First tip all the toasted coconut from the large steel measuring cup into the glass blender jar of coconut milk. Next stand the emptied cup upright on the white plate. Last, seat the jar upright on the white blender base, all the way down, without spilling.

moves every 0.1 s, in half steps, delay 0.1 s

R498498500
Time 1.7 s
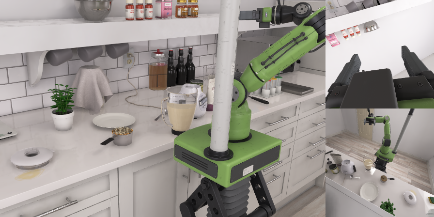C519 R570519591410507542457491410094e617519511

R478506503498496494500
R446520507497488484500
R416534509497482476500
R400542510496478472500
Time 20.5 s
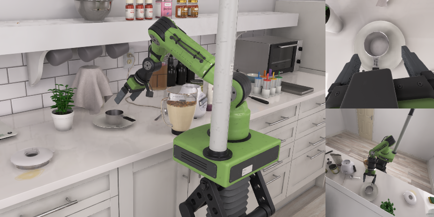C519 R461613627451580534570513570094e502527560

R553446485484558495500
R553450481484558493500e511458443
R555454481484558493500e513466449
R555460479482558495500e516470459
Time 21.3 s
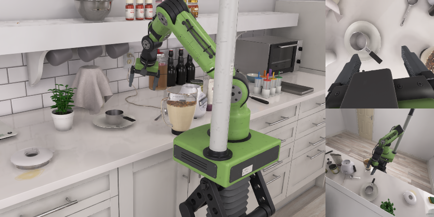C519 R481597618486591539599516498094e510512543

R552480463480558495500
R550484461480558495500
R550488457480556497500
R547494453480556499500
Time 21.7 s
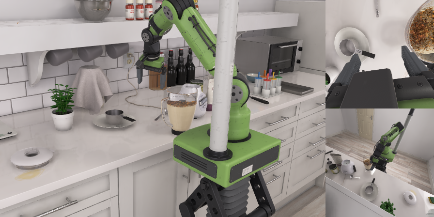C519 R492594609504596526588510453094e514508541

R547500449480556501500
R541508444480556501500
R535514442482554501500e514490499
R525512452488542501500
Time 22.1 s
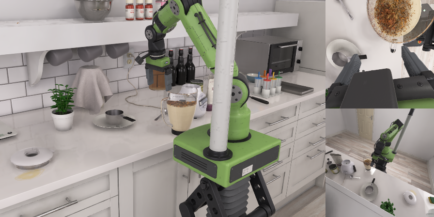C519 R500595598510599510562502422094e519506541

R515506475494522500500
hold
hold
hold
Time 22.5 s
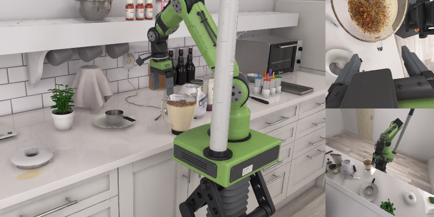C519 R502597595511599506554500416094e520505541

R508522504500498500460
R512550505500498500460
R516568507500498500460
R517572509
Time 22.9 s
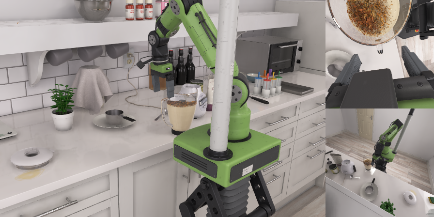C519 R503605596511599506555499416084e515508544

R516566507500498502465
R514556505
R512542505
R512530505
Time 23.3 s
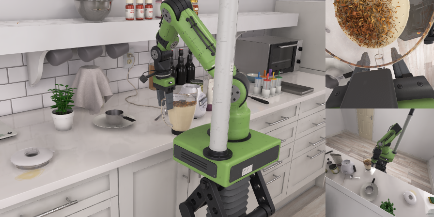C519 R505617597510599506555499417049e510514549

R508514504
hold
hold
R504500500500500500460
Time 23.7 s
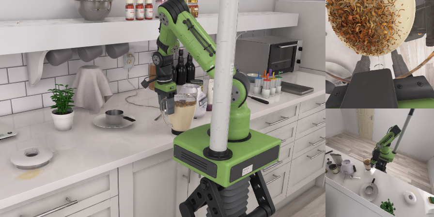C519 R506620598510599506556500417049e509515550

R502500500500500500460
R502500500500500500460
hold
R502500500500500500460
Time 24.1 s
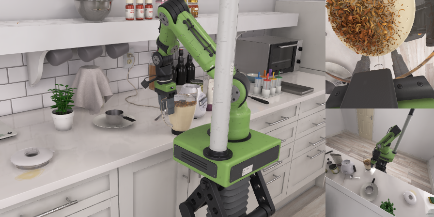C519 R506620598510599507556500417030e509515550

R502500500500500500471
hold
hold
R504496500
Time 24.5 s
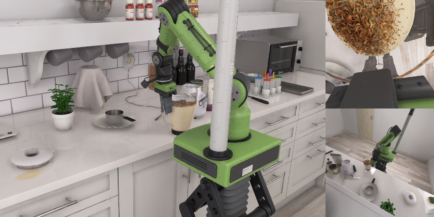C519 R506620597510599506555500417019e509515550

R504492500
R502488500
R502482500e500498492
R502474500
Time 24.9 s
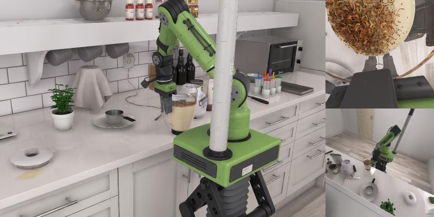C519 R506620597509599506555500417019e509515550

R504468500
R506464502
R508460504507500490500
R504466502
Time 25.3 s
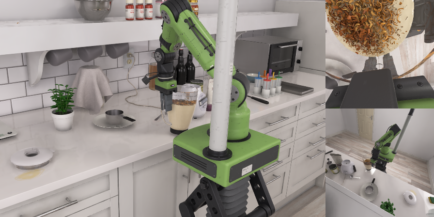C519 R506616597507600504555499417019e512512550

R504476502
R504470500
R506472502507500490500
R506478502509500487500
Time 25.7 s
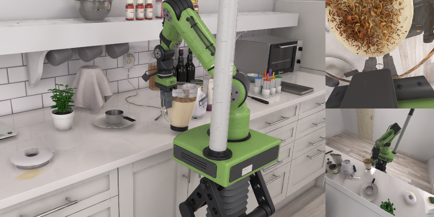C519 R506613597507600504555499417019e514511548

hold
hold
R506474502507496490500
R510462501509494487500
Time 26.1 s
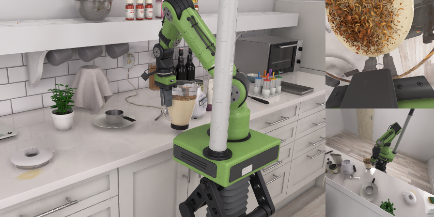C519 R506612597509600505556499417019e513511548

R512448505509490487500
R513444509508488492500
R515438523506488494500
R520436533506486492500
